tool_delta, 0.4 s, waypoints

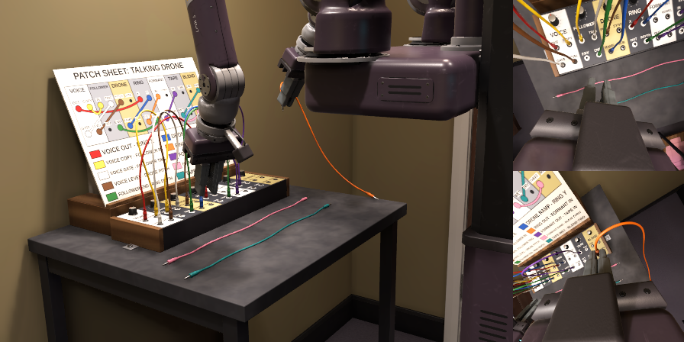R 63 170 1398, -39 85 36, 81 14 57, 6. L -105 295 1100, -19 91 36, 88 0 47, 15. Base. Camera 409, -1 24 97, 100 3 0

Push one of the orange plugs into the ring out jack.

R412459513517513450494 L489477493501501499500
